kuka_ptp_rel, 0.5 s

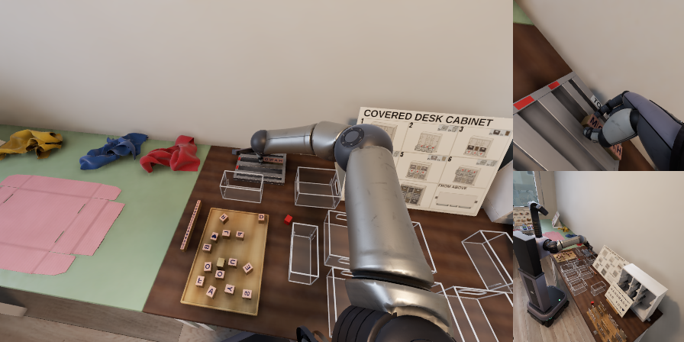R joints 104 32 41 73 69 43 -93, 648 -240 31, 3 -2 -100, 88 -47 3, 10, tips 13 23 104, 12 55 105, 6 38 53, -8 36 47. Torso joints 701. Base. Head -20 49. Camera 124 -29 611, 62 -22 -76, -34 -94 0

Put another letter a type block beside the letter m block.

PTP_REL {A1 6.93, A2 1.99, A3 0.45, A4 5.11, A5 2.58, A6 4.54, A7 -2.70}
GRIP(16.8)
SET_thumb({thumb_x -0.2, thumb_y -4.9, thumb_z 0.1})
SET_index({index_x -0.2, index_y 4.6, index_z 0.2})
SET_middle({middle_x 0.0, middle_y -1.0, middle_z 5.1})
SET_ring({ring_x 0.0, ring_y -1.0, ring_z 4.1})
